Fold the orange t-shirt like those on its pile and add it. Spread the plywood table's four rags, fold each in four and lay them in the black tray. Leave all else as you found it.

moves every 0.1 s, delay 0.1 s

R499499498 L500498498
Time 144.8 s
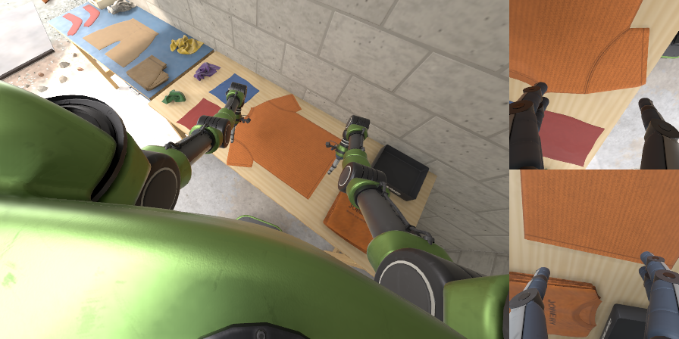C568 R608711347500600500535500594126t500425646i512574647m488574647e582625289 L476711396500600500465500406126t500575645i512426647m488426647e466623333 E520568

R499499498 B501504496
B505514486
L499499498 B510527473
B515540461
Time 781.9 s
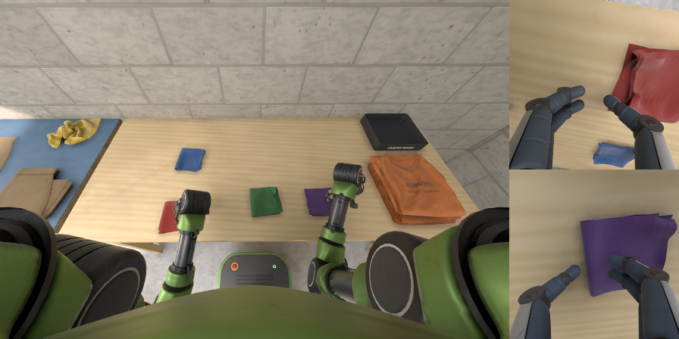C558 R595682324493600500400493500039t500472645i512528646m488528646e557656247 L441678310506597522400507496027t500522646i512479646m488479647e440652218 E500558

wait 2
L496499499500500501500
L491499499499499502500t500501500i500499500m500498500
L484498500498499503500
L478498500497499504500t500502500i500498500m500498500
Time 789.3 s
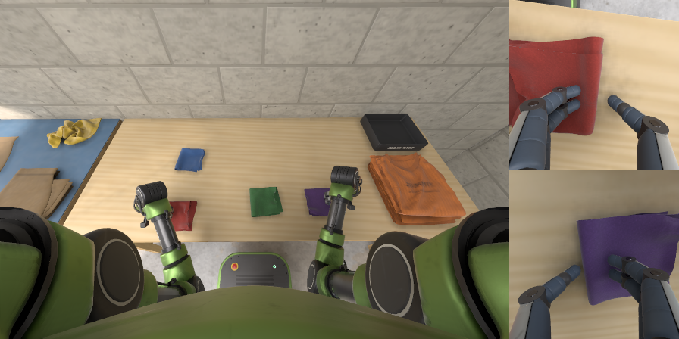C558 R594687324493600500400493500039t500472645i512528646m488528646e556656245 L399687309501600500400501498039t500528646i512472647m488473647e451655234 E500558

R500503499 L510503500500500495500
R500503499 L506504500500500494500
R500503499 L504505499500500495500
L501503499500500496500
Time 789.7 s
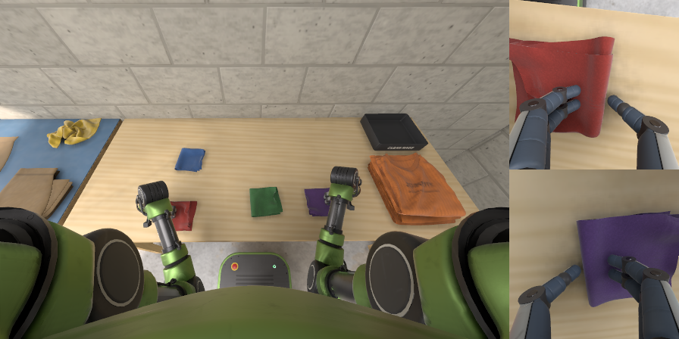C558 R594688324493600500400493500039t500472645i512528646m488528646e556656245 L402688309506600500400506498039t500529646i512472647m488473647e451655234 E500558

Rt500499501
Rt500498501 L501504499500500498500
R499503499
hold
hold
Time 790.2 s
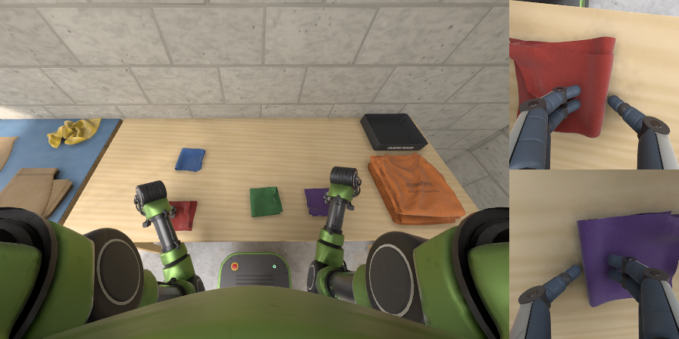C558 R594688324493600500400493500039t500472645i512528646m488528646e556656245 L402688309508600500400508498039t500529645i512472647m488473647e451655235 E500558

Rt500501500i500499500m500499500 L502504499500500499500t500498500i500502500m500502500
R499503499t500506499i500495499m500495499 L503504499t500494499i500505499m500505499
R498503499500500502500t500514496i500489498m500489498 L504504499t500487496i500510497m500511497
Rt500517495i500488497m500488497 L504504499t500484496i500511497m500512497
R498502499t500520492i500484495m500484495 L504503500500500498500t500481493i500515496m500515495
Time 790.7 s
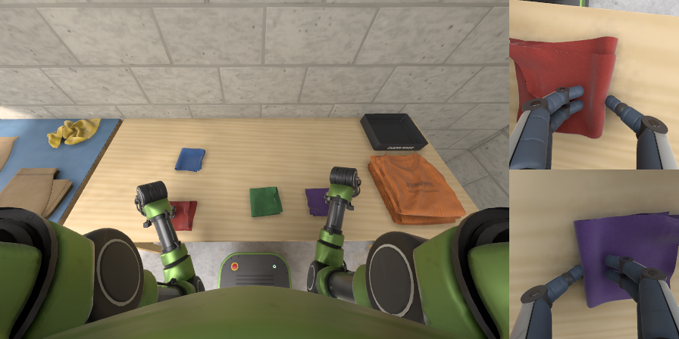C558 R594688324493600500400493500024t500480643i512521645m488522645e556656245 L402688309508600500400508498025t500521643i512479645m488479645e451655234 E500558

R498501499t500517494i500485496m500485496 L503501500t500485495i500513497m500513497
R498501499500500501500t500509497i500490498m500490498 Lt500491497i500509498m500509498
R498500500t500501502i500497501m500497501 L502500499500500499500t500499502i500503501m500503501
R498500500500500502500t500498503i500499501m500500501 L502500499t500502502i500500501m500500501
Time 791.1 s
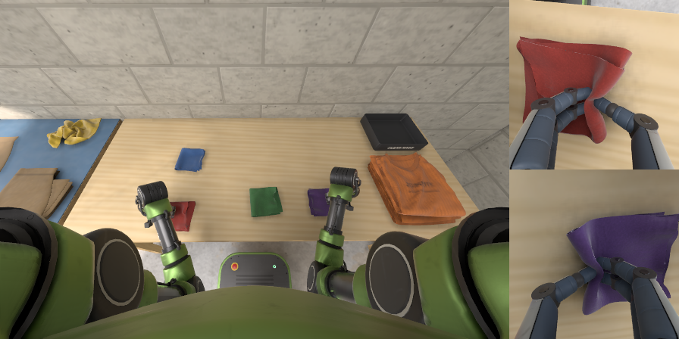C558 R593688324492600500400492500000t500494638i512510642m488510642e556656245 L403688309509600500400509498002t500508640i512489643m488490643e451655234 E500558

Rt500497503i500501501m500501501 L503501499500500498500t500503502i500499501m500499501
R499501499500500502500t500495503i500502502m500503502 L503501499t500504502i500497501m500497501
R499501499t500493504i500504503m500504503 L503501499500500498500t500508504i500494503m500494503
R498501499500500502500t500492504i500506503m500506503 L503501499t500508504i500494503m500493503
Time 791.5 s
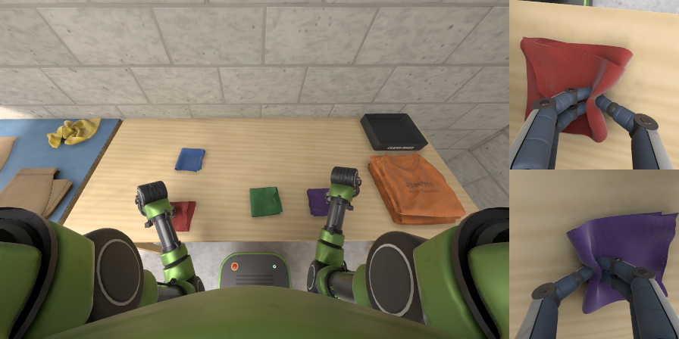C558 R593688324490599500401490500003t500490642i512510644m488511644e556656245 L404688309511599500401511498005t500511642i512488644m488489644e451655234 E500558

L503502499t500504503i500497502m500498502
R498502499t500500501i500501501m500501501 L503503499500500499500t500496499i500505499m500505499
R498502499t500505498i500495499m500496499 L503503499t500489496i500511496m500512496
R498503499t500512495i500490497m500490497 L503503499t500482491i500516493m500516493
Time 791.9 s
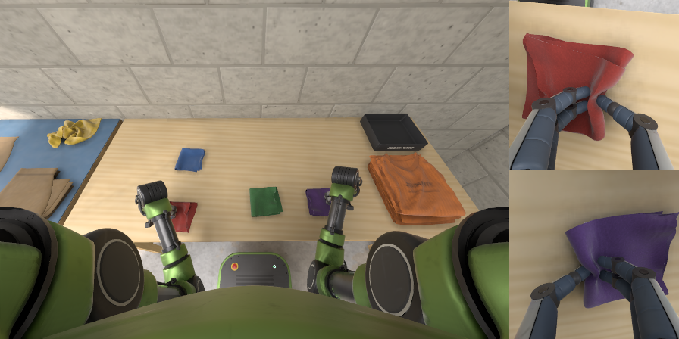C558 R593688324489599500401489500009t500487644i512513646m488513646e556656246 L405688309512599500401512498006t500511643i512487645m488488645e451655235 E500558

R497502499t500518491i500485494m500485494 L503502500t500484492i500515494m500515494
R498502499t500516492i500486494m500486494 L503502499t500484492i500515494m500514494
Rt500515492i500486494m500487494 L503502499
R499502499t500515492i500486494m500487494 L503502499m500514494
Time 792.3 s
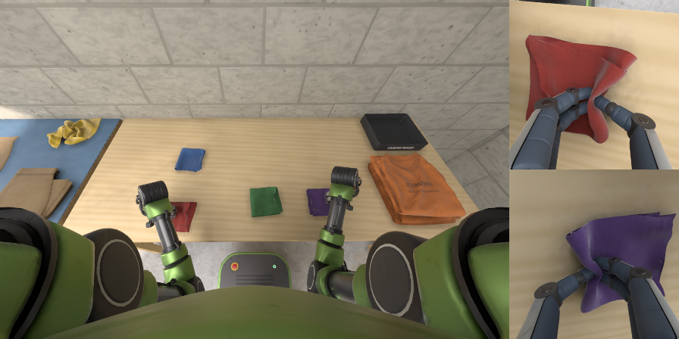C558 R592688324488599500401488500000t500494641i512508644m488508644e556656245 L406688309512599500401512498000t500508642i512490644m488491644e451655234 E500558

R498502499 L504502499
hold
R498502499 L504502499
Lm500514494
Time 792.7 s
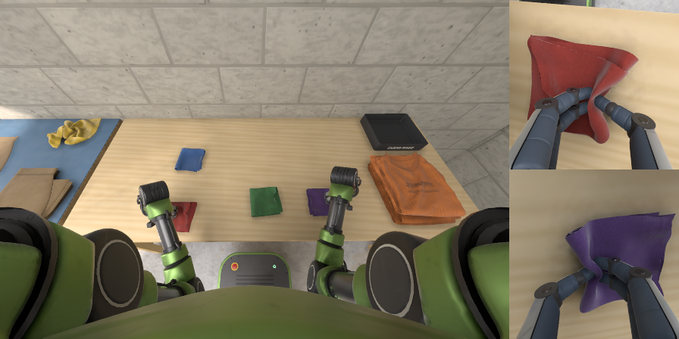C558 R592688324488599500401488500000t500494641i512508644m488508644e556656245 L406688309512599500401512498000t500508642i512491644m488492644e451655234 E500558

hold
hold
hold
R498496499500499498500 L502496500500501502500
R496490499501499496500 L503490500501501504500
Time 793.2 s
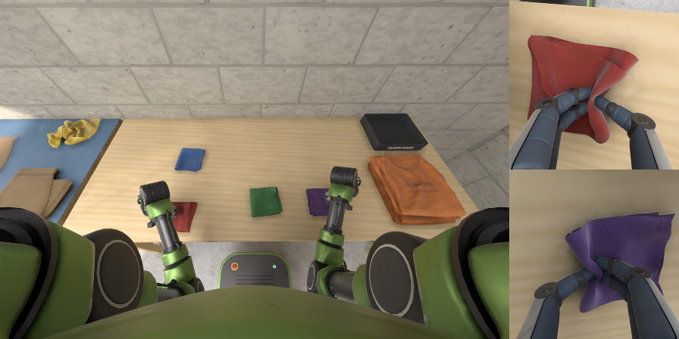C558 R591688324488599500401488500000t500494641i512508644m488508644e556656245 L407688309512599500401512498000t500508642i512491644m488492644e451655234 E500558

R494480500502498493500 L506480501502502507500
R492471500503497492500t500515492m500487494 L508471501503502508500t500483491i500514494m500515493
R490467501503496492500 L509467501503504508500
R490467501504494493500 L509467501504506507500
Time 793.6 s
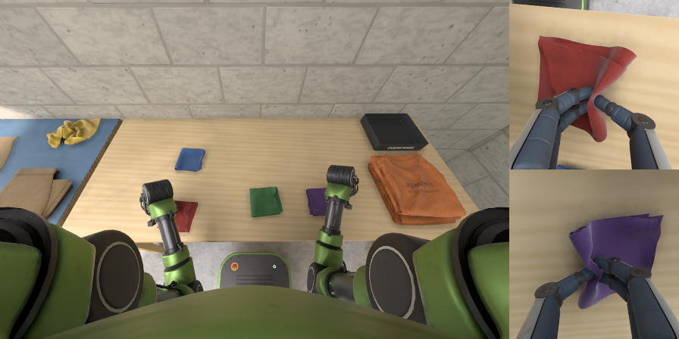C558 R590682324495600502400495497000t500494641i512507644m488507644e556656244 L408682309505600502400505500000t500508642i512491644m488491645e451655232 E500558

R490470504505490495500 L509470504504510506500
R490472506505487496500 L509472507505514504500
R489472508505485497500 L509472510505516503500
R488471510506484498500 L510472513506517502500
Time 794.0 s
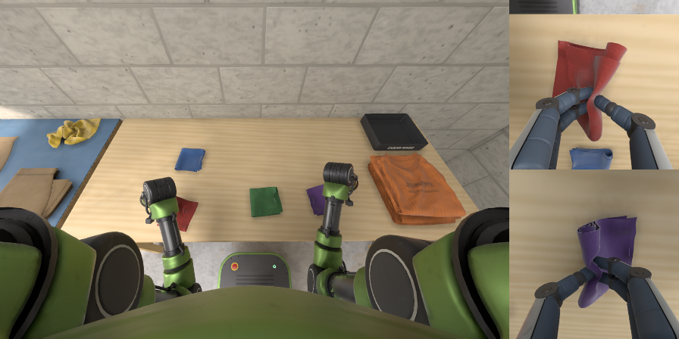C558 R587673326501600507401502487000t500494641i512507644m488507644e556656244 L411673311499600506401499511000t500508642i512491644m488491645e450655231 E500558

R487471512506483499500 L511471516506517501500
R486471514506483499500 L512471518506517501500
R485472515506483499500 L513472519506517502500
R484473516506483498500 L513473520506518502500
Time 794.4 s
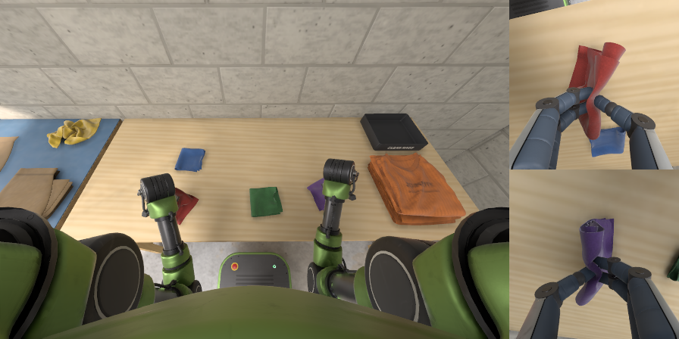C558 R583664330501599513405505470000t500494641i512507644m488507644e556656245 L415664317499599513404496529000t500508642i512491644m488491645e449655233 E500558

R484476516505483498500 L514475520505518502500
R484478515504483497500 L514478519505518503500
R483480515504483497500 L515480519504517503500
R482481516503483496500 L516482520504517504500
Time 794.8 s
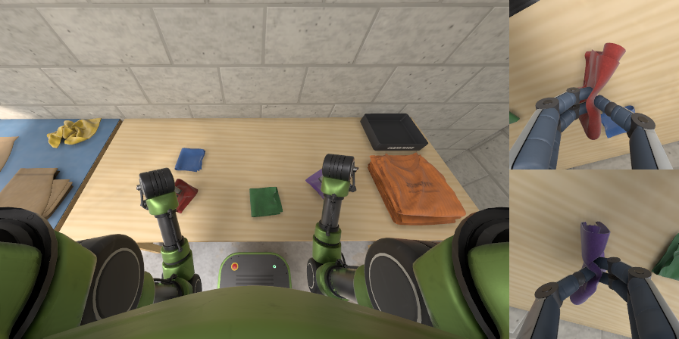C558 R578656335501598518412509453000t500494641i512507644m488507644e556656249 L419656323500598518412491547000t500508642i512491645m488491645e447655237 E500558

R481482518504482496500 L517482522503518504500
R480482519503482496500 L518482524503518504500
R479483520503482496500 L519483525503518504500
R478483520503483496500 L520483526503517504500
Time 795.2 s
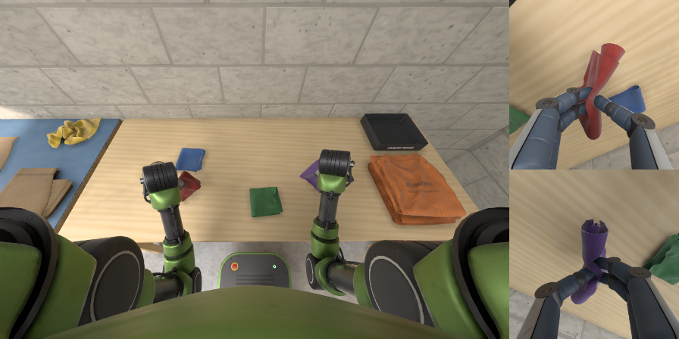C558 R572651341501598521423515437000t500494641i512507644m488507644e556655253 L424651330499598521423486562000t500508642i512491645m488491645e446656242 E500558

R477485520503483497500 L521484526504517504500
R477485520504483497500 L522485527504517503500
R477486521504482497500 L522486527504518503500
R478487521503482496500 L522487527503518503500
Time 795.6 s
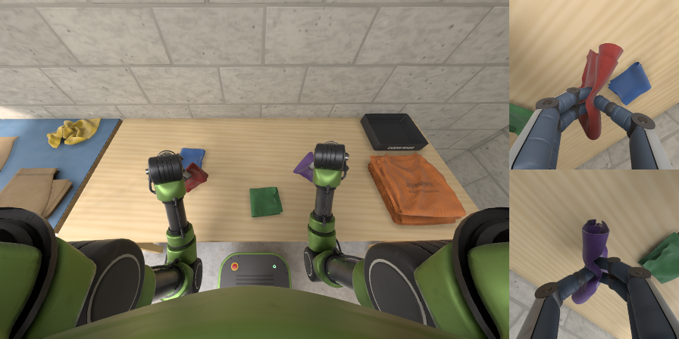C558 R564646349501597525439520423000t500494641i512507644m488507644e555655259 L432645340499597525439480576000t500508642i512491645m488491645e445656251 E500558

R478488521502483496500 L521488528502517504500
R477489521502484496500 L522489528502516504500
R477490521501485497500 L522490528501515504500
R477491521501486497500 L522490528500514503500
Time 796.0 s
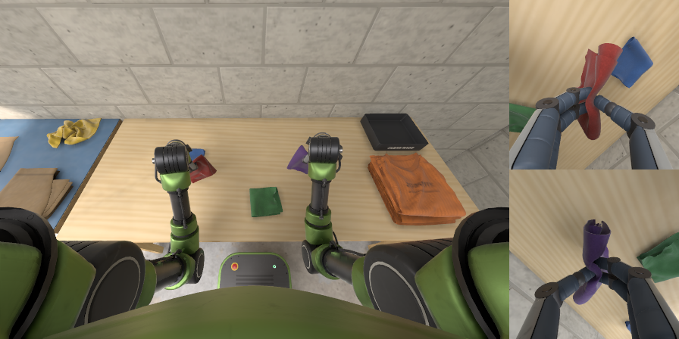C558 R558643355500596527453524415000t500494641i512507644m488507644e555654263 L438642348500596527452476585000t500508642i512491645m488491645e446655257 E500558

R477491521500486497500 L522491528500513503500
R478491521500486496500 L522491529500513503500
R477491521500486496500 L523492529500513503500
R478492521500487496500 L523492529500513503500
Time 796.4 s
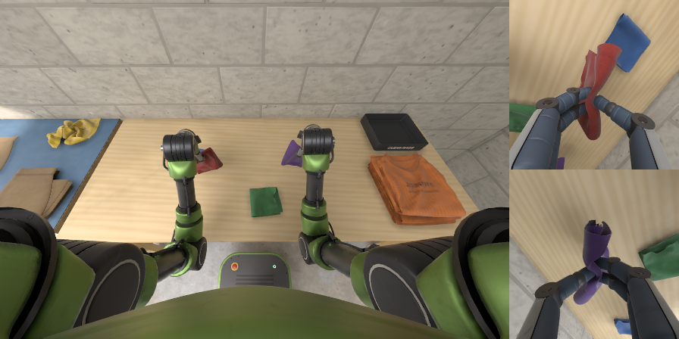C558 R550640362500596527467525409000t500495641i512507644m488507644e553652270 L445640357500596526466475591000t500508642i512491645m488491645e447653266 E500558

R478493521500487497500 L523492529500513503500
R478494521500487497500i500487494 L523493529500513503500
R478494521500487497500 L523494529500513504500
R478495520500487497500 L522495528500512503500i500515493
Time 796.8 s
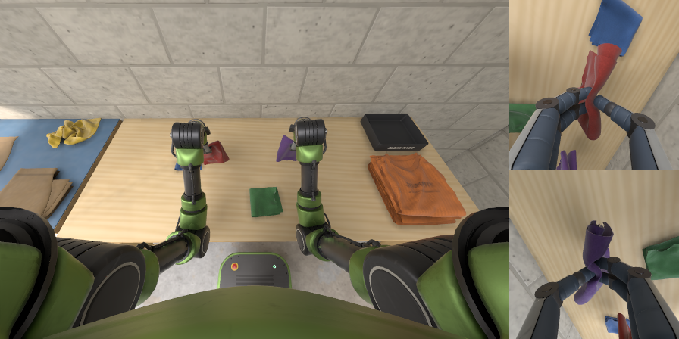C558 R543638369500597526482526405000t500495641i512507644m488507644e551650277 L452638366500597526480475595000t500508642i512491645m488491645e449651275 E500558

R481496517500489497500 L520496524500510503500
R485497513500491498500 L516497519500508502500
R490498508 L510498511
L505498505
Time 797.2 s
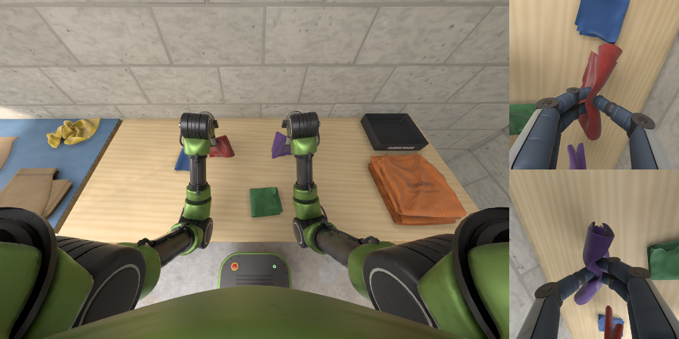C558 R538637374500597526494526404000t500495641i512507644m488507644e549648282 L458637374500597525491475596000t500508642i512491645m488491645e451648281 E500558

L502499501501501500500
hold
hold
hold
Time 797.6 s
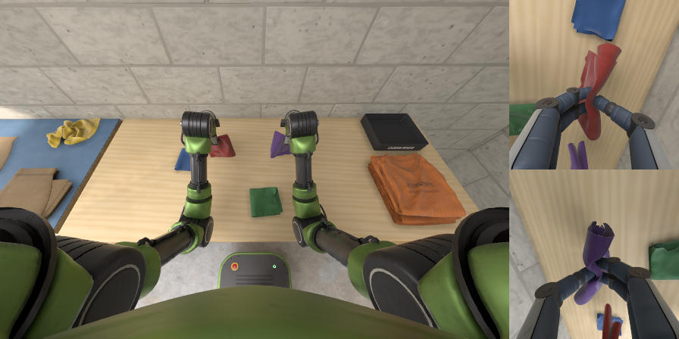C558 R537637375500597526495526404000t500495641i512507644m488507644e548647282 L459637375500597526493474596000t500508642i512491645m488491645e451648282 E500558

hold
hold
hold
hold
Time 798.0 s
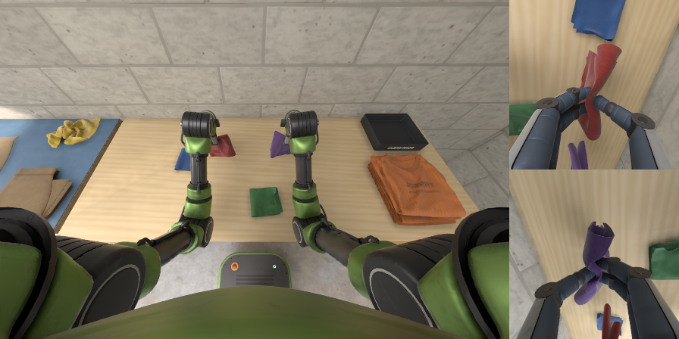C558 R537637375500597526495526404000t500495641i512507644m488507644e548647282 L459637375500597526493474596000t500508642i512491645m488491645e451648282 E500558

hold
hold
hold
hold
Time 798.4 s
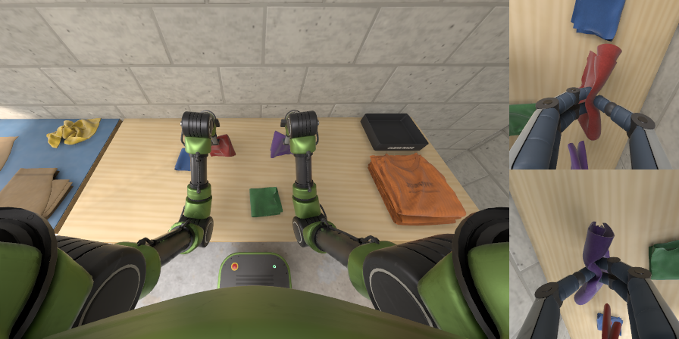C558 R537637375500597526495526404000t500495641i512507644m488507644e548647282 L459637375500597526493474596000t500508642i512491645m488491645e451648282 E500558

B501498500
B502493500
R501499499 B504486500
B505479500
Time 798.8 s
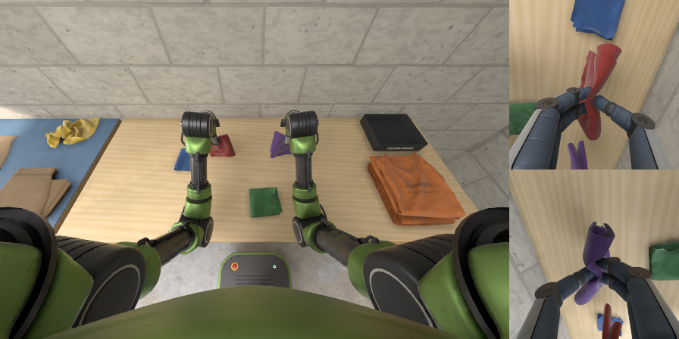C558 R537637375500597526495526404000t500495641i512507644m488507644e549647282 L459637375501597526492474596000t500508642i512491645m488491645e452648282 E500558

B507473500
B509467499
B511462499
B512457500
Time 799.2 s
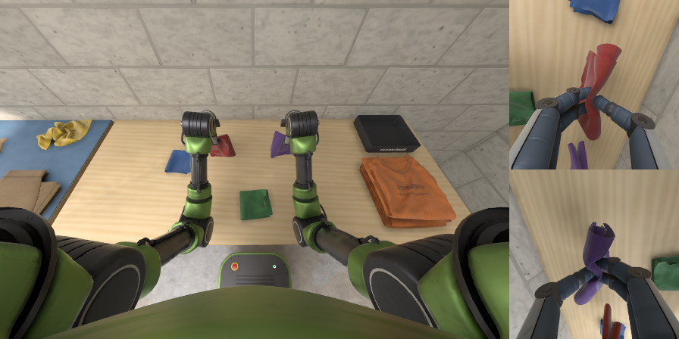C558 R537637375500597526495526404000t500495641i512507644m488507644e547647282 L459637375500597526493474596000t500508642i512491645m488491645e450648282 E500558

B513452500
B514447499
B515443499
B516440499
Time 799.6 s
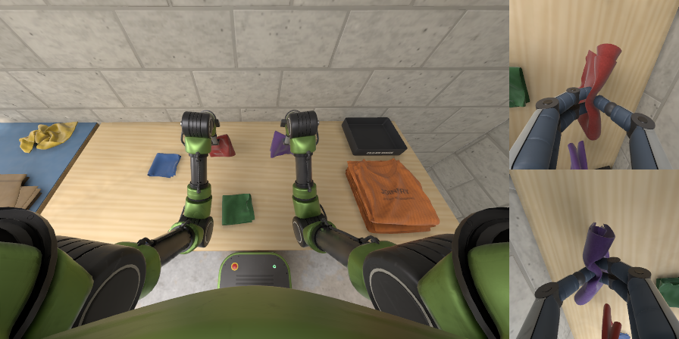C558 R537637375500597526495526404000t500495641i512507644m488507644e546647282 L459637375500597526492474596000t500508642i512491645m488491645e449648282 E500558

B517436499
B518434499
B519432500
B519430500
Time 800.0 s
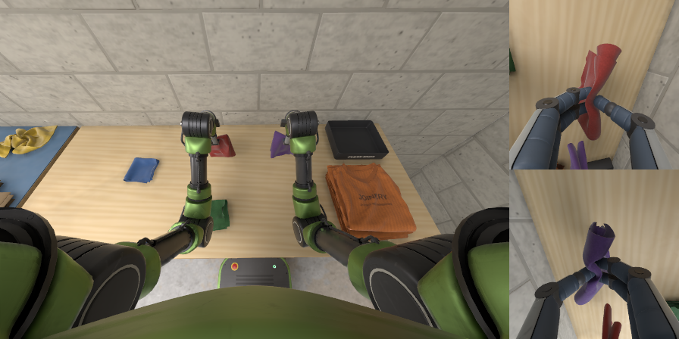C558 R537637375500597526495526404000t500495641i512507644m488507644e545647282 L459637375500597526493474596000t500508642i512491645m488491645e448648281 E500558

B519429499
B519429499
B519429499
B519429499
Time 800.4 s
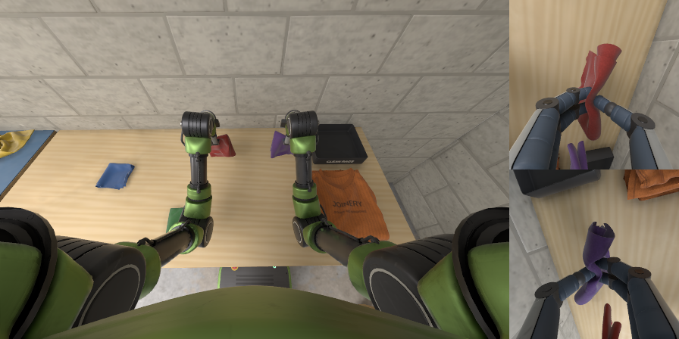C558 R537637375500597526495526404000t500495641i512507644m488507644e544647281 L459637375500597526493474596000t500508642i512491645m488491645e447648281 E500558

B519431499
B518433499
B518436499
B517439500
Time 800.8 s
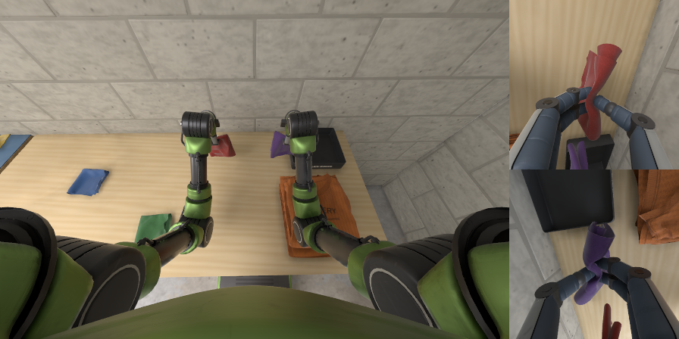C558 R537637375500597526495526404000t500495641i512507644m488507644e544647281 L459637375500597526493474596000t500508642i512491645m488491645e447648281 E500558

B516442500
B514446499
B513450499
B512455500
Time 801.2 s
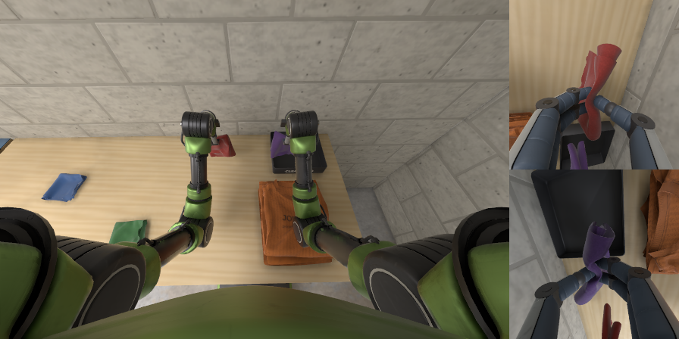C558 R537637375500597526495526404000t500495641i512507644m488507644e548647282 L459637375500597526493474596000t500508642i512491645m488491645e451648282 E500558

B511460500
B509466499
B508472499
B506478500
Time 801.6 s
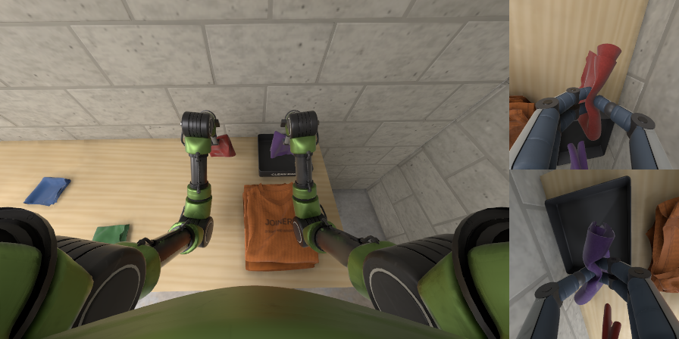C558 R537637375500597526495526404000t500495641i512507644m488507644e546647282 L458637375500597526493474596000t500508642i512491645m488491645e449648282 E500558

B504484500
B503490500
hold
hold
